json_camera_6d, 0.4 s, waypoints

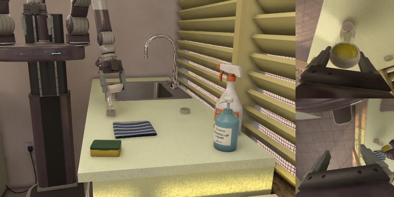R -499 -300 1235, -1 97 26, 96 -6 26, 94. L -149 -44 1212, 17 99 -1, 83 -14 54, 83. Camera 1315, 0 -97 -26
{"right": {"position": [-0.499, -0.300, 1.235], "rotation": [-0.268, -0.248, 0.931, 0.963, -0.063, 0.261], "gripper": 0.094}, "left": {"position": [-0.149, -0.044, 1.212], "rotation": [-0.534, 0.096, 0.840, 0.828, -0.137, 0.543], "gripper": 0.083}}

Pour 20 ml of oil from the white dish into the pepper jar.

{"right": {"position": [-0.500, -0.301, 1.235], "rotation": [-0.268, -0.247, 0.931, 0.963, -0.063, 0.260], "gripper": 0.094}, "left": {"position": [-0.149, -0.045, 1.211], "rotation": [-0.523, 0.145, 0.840, 0.830, -0.139, 0.541], "gripper": 0.080}}
